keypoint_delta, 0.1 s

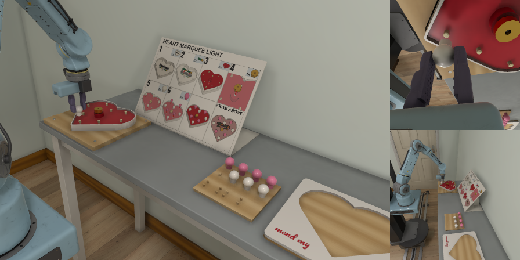R -337 418 911, 0 100 -1, 62 0 78, 24. Base. Camera 1303, 3 47 88, 100 -6 0

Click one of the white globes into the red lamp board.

R499516499517501519488501482
